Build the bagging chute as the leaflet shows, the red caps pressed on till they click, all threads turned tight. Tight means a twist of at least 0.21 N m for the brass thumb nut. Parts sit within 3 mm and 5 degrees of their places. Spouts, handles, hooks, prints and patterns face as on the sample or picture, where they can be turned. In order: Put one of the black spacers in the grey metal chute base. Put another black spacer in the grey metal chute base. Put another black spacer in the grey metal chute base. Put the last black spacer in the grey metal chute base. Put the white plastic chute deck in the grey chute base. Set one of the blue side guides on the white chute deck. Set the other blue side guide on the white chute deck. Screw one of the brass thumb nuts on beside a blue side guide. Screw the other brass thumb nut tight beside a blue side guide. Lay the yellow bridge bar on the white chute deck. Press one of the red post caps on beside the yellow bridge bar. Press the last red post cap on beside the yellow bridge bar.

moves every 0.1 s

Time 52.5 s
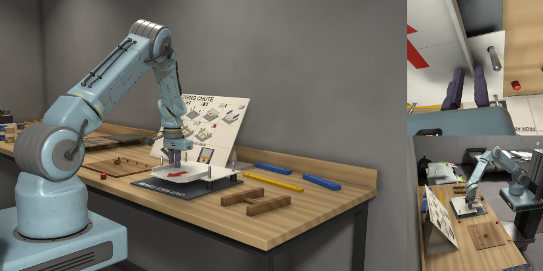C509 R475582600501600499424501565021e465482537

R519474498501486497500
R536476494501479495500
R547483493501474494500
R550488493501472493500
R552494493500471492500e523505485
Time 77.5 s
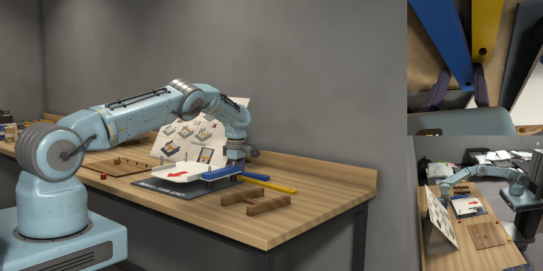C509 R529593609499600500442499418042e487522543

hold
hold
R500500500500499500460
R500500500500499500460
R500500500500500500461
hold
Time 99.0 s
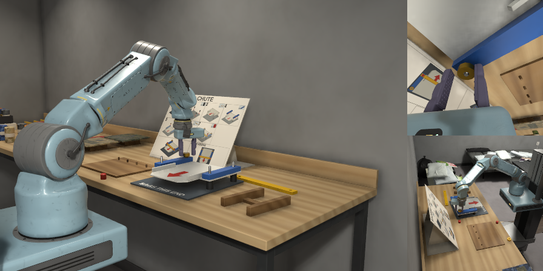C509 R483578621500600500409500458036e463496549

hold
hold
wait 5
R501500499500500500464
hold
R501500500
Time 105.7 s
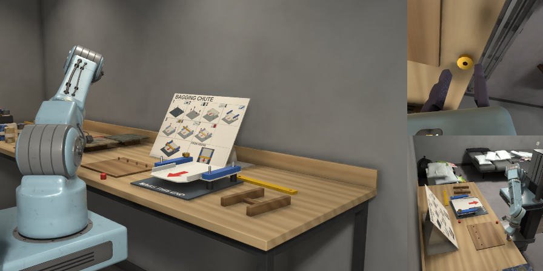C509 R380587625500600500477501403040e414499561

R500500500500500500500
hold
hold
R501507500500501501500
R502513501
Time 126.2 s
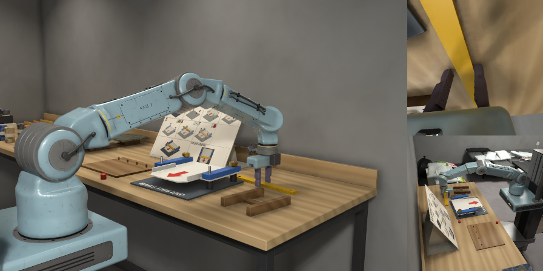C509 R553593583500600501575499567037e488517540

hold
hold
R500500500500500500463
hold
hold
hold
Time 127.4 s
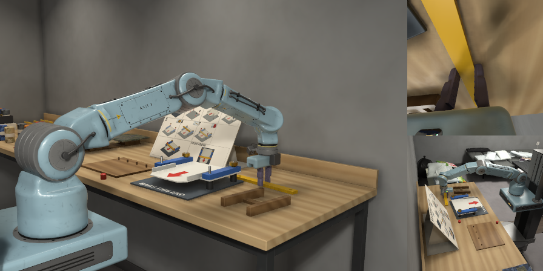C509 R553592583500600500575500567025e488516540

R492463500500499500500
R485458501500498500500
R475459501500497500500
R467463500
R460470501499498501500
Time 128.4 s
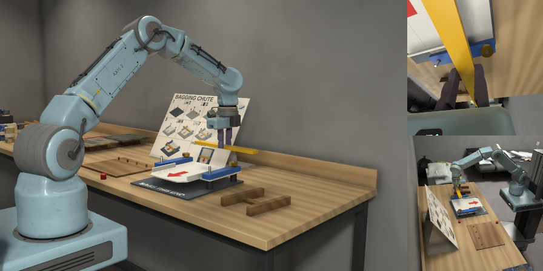C509 R518562583500600500569500572025e459479537

R450498501500497500500
R451502501500498500500
R453507501500498500500
R458511501500498500500
R473512500
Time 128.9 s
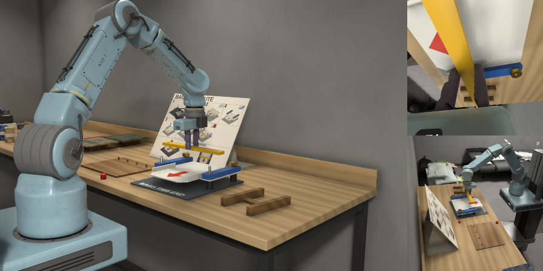C509 R492564584500600500566499575025e444470535

R485512500500499501500
R494508500500499501500
R498504500
R500501500
hold
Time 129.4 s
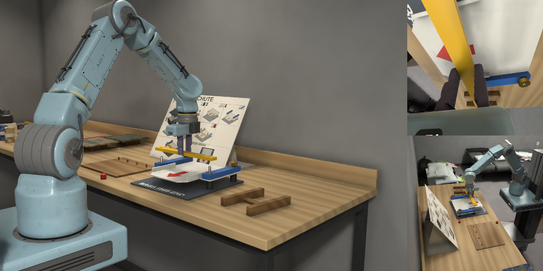C509 R488568584500600500565500576025e443470536

hold
R500500500
R500501500
R500505500
R500510500
R500511500
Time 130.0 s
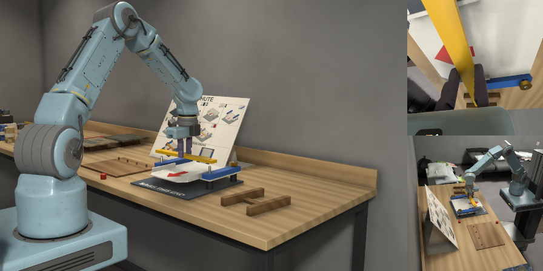C509 R488571584500600500565500576025e443471537

R499510500
R499508501
R500507501500500499500
hold
hold
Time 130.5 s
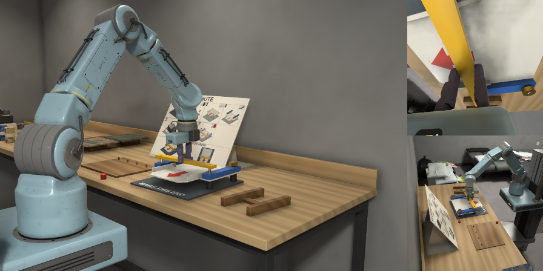C509 R488574584500600500565499576025e444473539

hold
R500505500
R500510499
R500511499
R500508500
R500504500
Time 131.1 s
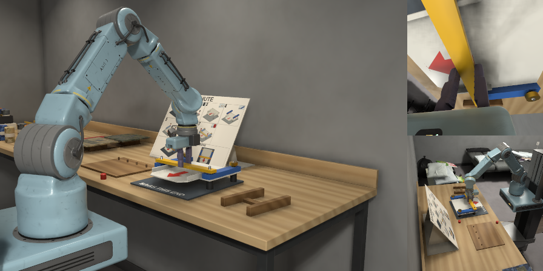C509 R488578584500600500565499576025e445475540

hold
hold
R500501500500500500513
hold
hold
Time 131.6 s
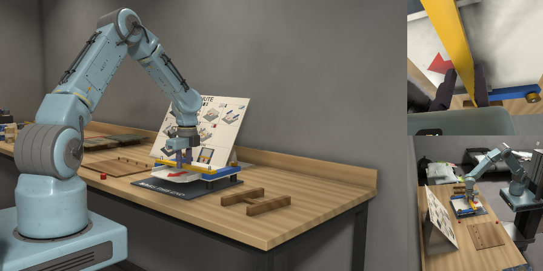C509 R488579584500600500565499576037e445475540

hold
hold
hold
R501490501
R501480503
R500475510500501500500
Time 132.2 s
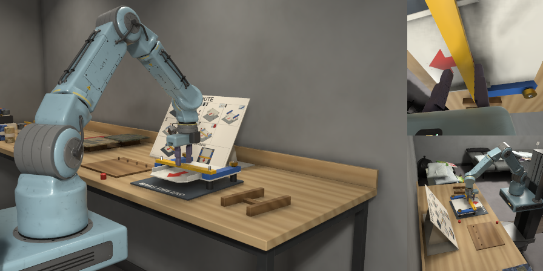C509 R488575585500600500565499576038e444473539

R498477519500503501500
R495483533500505501500
R493490543500507500500
R492497549500507500500
R493501550500508500500
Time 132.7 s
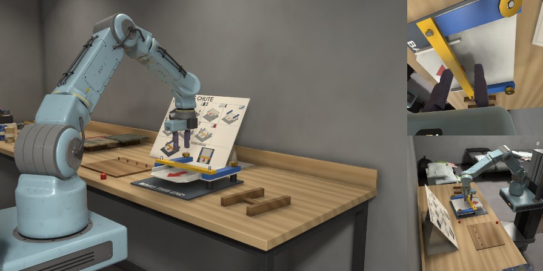C509 R486567603500600500572500569038e441480546

R493506550500508500500
R492510550500508500500
R493516548501507500500
R494521544501507500500
R495527537500507500500e511551519
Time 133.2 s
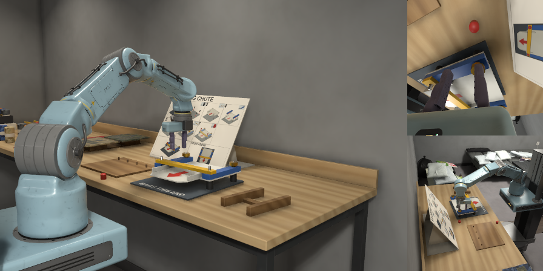C509 R482572626499600500581501559038e443503561

R496530529500506500500
R499527517501504500500
R500521508501502500500
R500511502
hold
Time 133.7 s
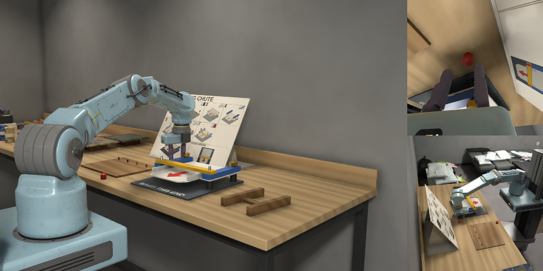C509 R481585637499600500585501552038e446519565

R500500500
hold
R500501500500500500494
R499506499
R499511499500501500500
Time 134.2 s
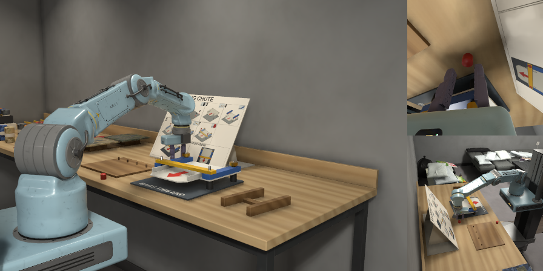C509 R481586637499600500585500553032e446519566

R498513499
R499512500
R499510500
R500508500500500499500
R500504500
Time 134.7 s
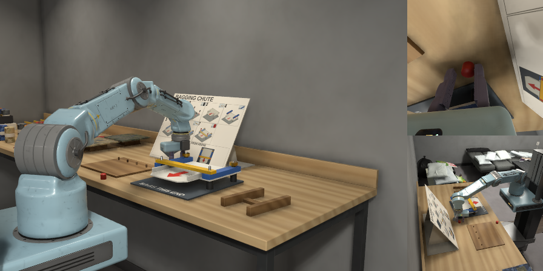C509 R480592637500600500586500552032e445521566

hold
hold
hold
R500500500500500500468
hold
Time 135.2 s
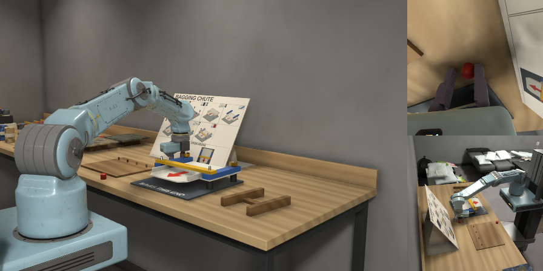C509 R480592637500600500586500552028e445522566

hold
hold
hold
hold
hold
hold
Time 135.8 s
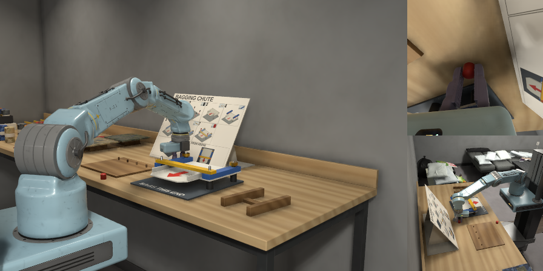C509 R480592637500600500586500552018e445522566

R500489498
R499477495
R495466485500499500500
R491464475500498500500
R487464466500498500500
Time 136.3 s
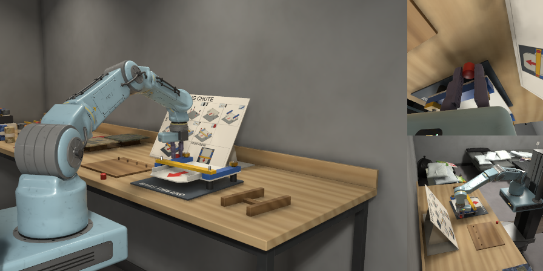C509 R478580631500600501585499553018e441506562

R486468461499498501500
R486473458499498501500
R485477457499498500500
R485483457
R487492463500499500500
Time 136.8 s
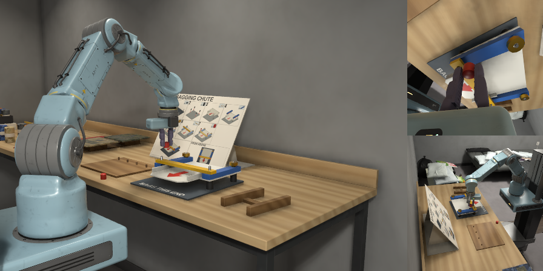C509 R470566609500600500583500556018e432479547

R492502474
R495507485499499500500
R498508495
R499505498
hold
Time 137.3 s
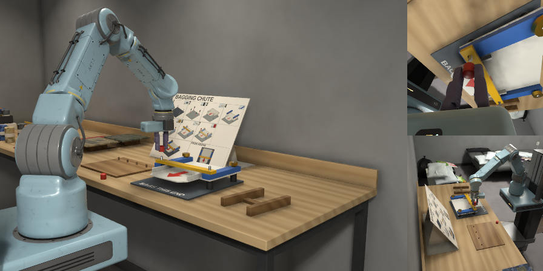C509 R468568601500600500582500557018e430474544

hold
hold
R500504501
R500509501
R500511501
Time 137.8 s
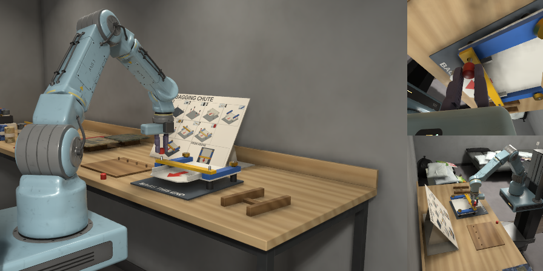C509 R468571601500600500582500557018e430475544

R500510500
R500510500500499500500
R501510500
R500508500
R500506500
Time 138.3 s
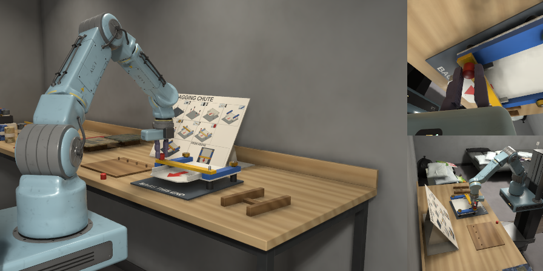C509 R468575601500600500581500558018e431477546

R500507500
R500509500
R500511500
R500512500
R501512500
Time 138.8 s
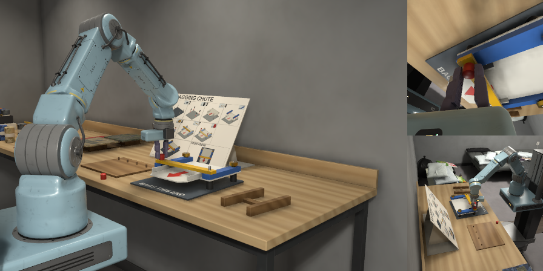C509 R468576601500600500582500558019e431478547

hold
hold
hold
R500507500
R501504500
R501501500
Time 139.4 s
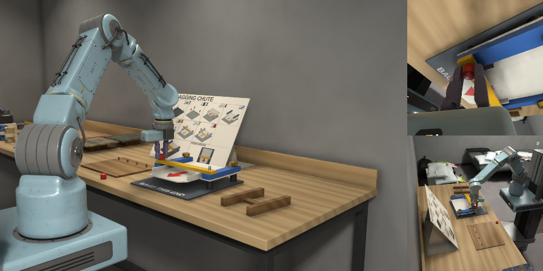C509 R468576601499600500582501558018e431478547

R501499500
hold
hold
R501498500500500500513
hold
R500499500
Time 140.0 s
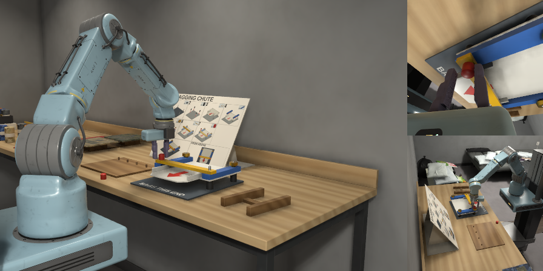C509 R468575601499600500582500558032e431478546

hold
hold
hold
R500492501
R497484501500499500500
R484482500500498500500
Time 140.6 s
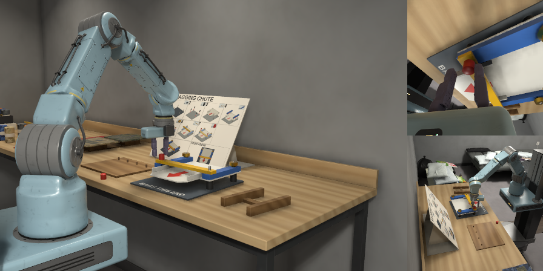C509 R467572601500600500581500558032e430476545

R470487500500497500500
R458495499500496500500
R452502499500495500500
R449508499500495500500
R451511499500495500500
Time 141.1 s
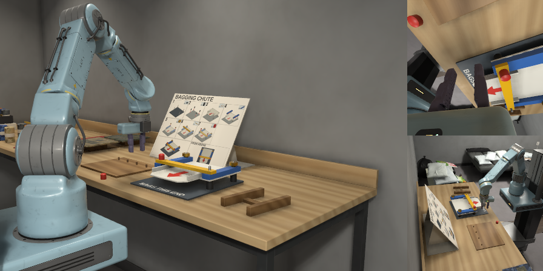C509 R445570601500600500576500564032e418471541

R453515499500495500500
R453518499500494500500
R456522499500495500500
R464523500500496500500
R476522500500497501500
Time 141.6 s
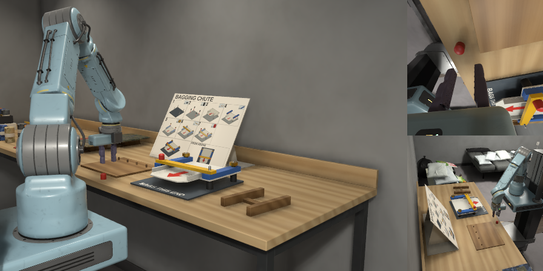C509 R422581600500600500570500571032e406474543

R488517500500498501500
R496510499500499500500
R498504500
hold
hold
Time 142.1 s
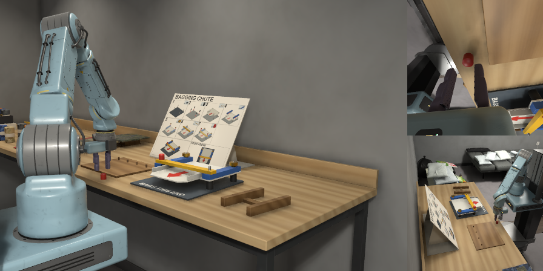C509 R418585600500600500569500572032e404477545

R500505500
R499511499
R499514499
R500512499
R500510499
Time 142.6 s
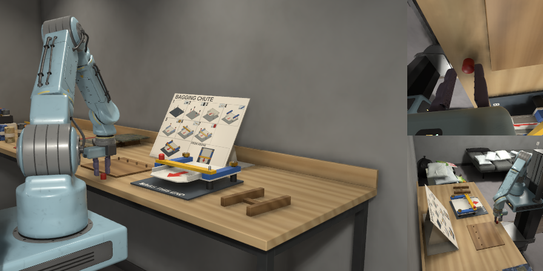C509 R418590600500600500569500572032e404479547

R500508500
R500505500
hold
hold
hold
R500500500500500500468
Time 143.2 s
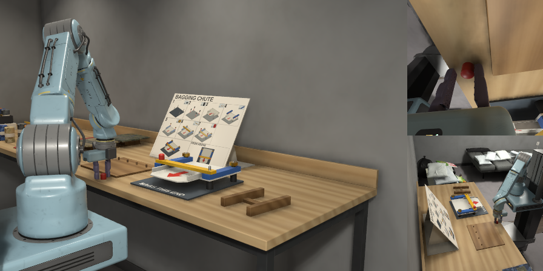C509 R418593600500600500569500573032e404481548

hold
hold
hold
hold
hold
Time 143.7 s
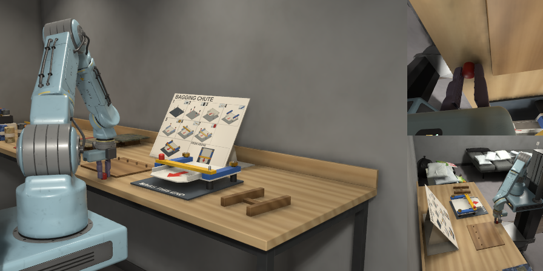C509 R418593600500600500569500572018e404481548

hold
hold
R502490499
R506480497
R520474492
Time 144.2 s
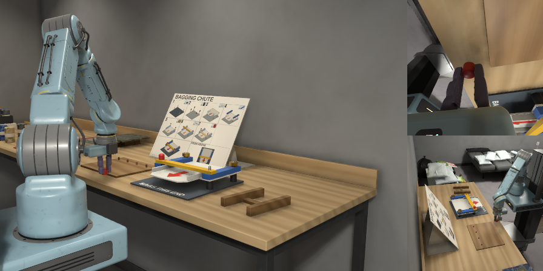C509 R420587599500600500569500573018e405478546

R535474487
R544477484500499500500
R548479482e532482485
R549482481500499500500e532485485
R550484481
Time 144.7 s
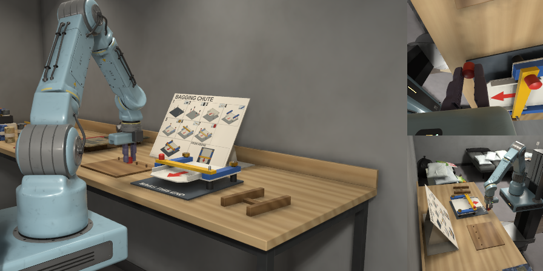C509 R445576590500600500568500574018e419468538

R551485480500499500500
R550487481
R551488480500499500500
R551489481499498500500
R551489481
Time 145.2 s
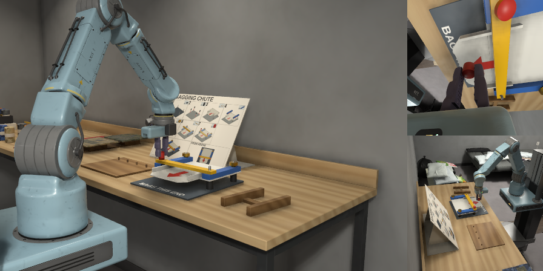C509 R472569579499600500566501575018e434464531

R552490480500499500500
R552492480
R551495481500499499500
R549498482
R546501482500499500500
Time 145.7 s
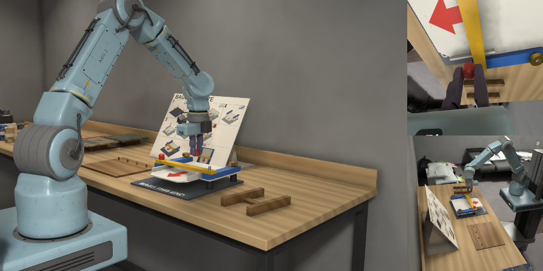C509 R497566570500600500565500576018e449465527

R535505486
R522508492
R509507497
R503504499
hold
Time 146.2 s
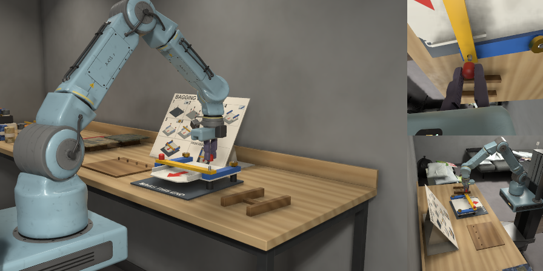C509 R508568565500600500564500577018e456468527

hold
hold
R500504500
R500509500
R500511500501499500500
R500510501
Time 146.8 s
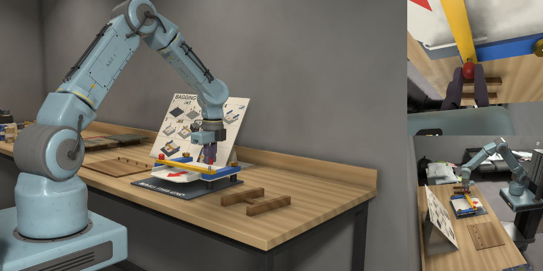C509 R508572566500600501564500577018e457470528

R500510500
R500511500
R500508500
R499506500
R500507500
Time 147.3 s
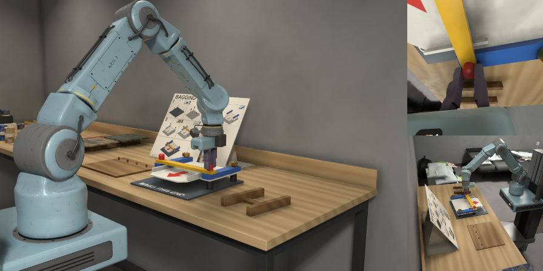C509 R508575566500600501564499577018e458471529

R500509500
R500511500
R500512500
hold
hold
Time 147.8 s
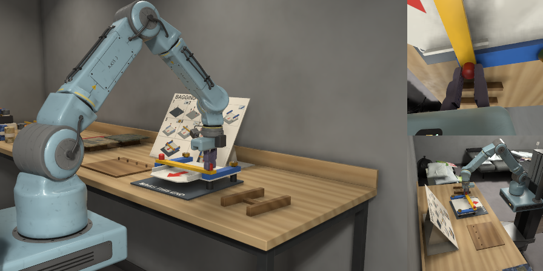C509 R508576566499600501563499577018e459472530

R500508500
R500505500
R500501500
R500499500
R500498500
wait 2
R500500500
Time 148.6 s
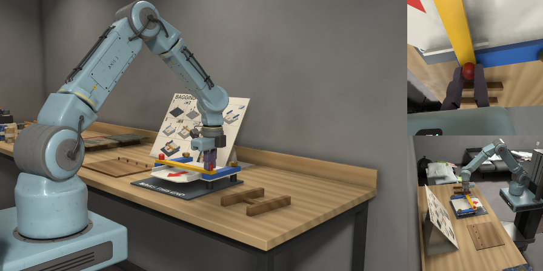C509 R508576566500600501563499577018e458471530

hold
hold
hold
R500500500500500500513
hold
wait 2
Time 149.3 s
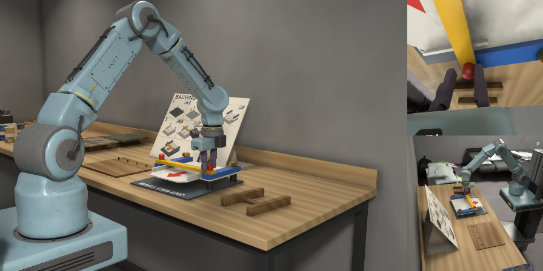C509 R508576566500600501563499577031e458471530

hold
hold
R500488500500500500518
R500475500
R496462496
R492457492
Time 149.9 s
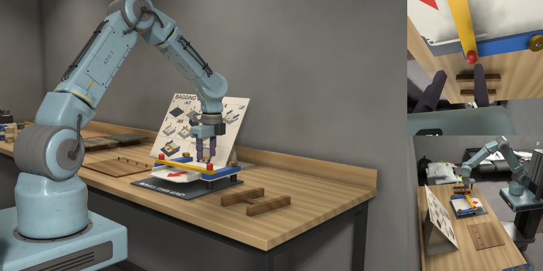C509 R507564565500600501563499577049e455467526

R488458488500499500500
R486463487
R488477488
R492488491
R495496495
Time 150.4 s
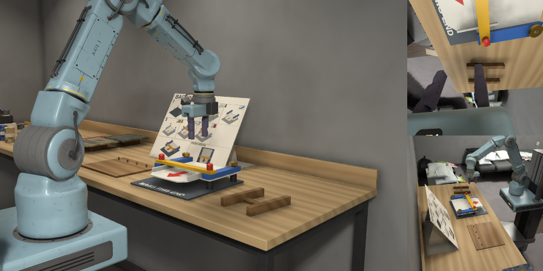C509 R501550559500600502563499578049e447457515

hold
hold
hold
hold
hold
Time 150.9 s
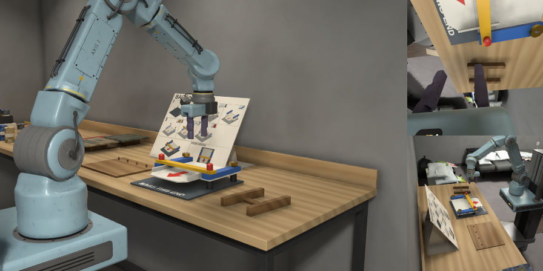C509 R501550559500600501563499578049e446457515

hold
hold
hold
hold
hold
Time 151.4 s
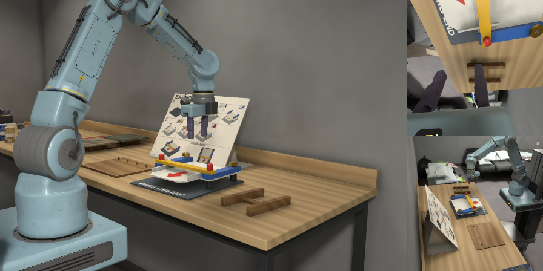C509 R501550559500600501563499578049e446457515

done
